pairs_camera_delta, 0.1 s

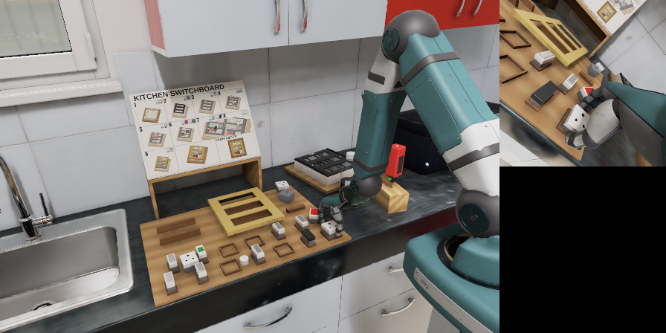R 252 186 1018, 6 89 45, -38 -39 83, 55, tips 15 12 124, 21 81 125, 4 82 125. Base. Camera 652, -6 -91 -42

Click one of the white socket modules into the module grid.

position x=+0 y=+0 z=+0 rotation rx=+0.0 ry=+0.0 rz=+0.0 grip=-7 thumb thumb_x=+0 thumb_y=+6 thumb_z=+0 index index_x=+0 index_y=-5 index_z=+0 middle middle_x=+0 middle_y=-6 middle_z=+0 | base forward=+0 left=+0 turn_left=+0.0
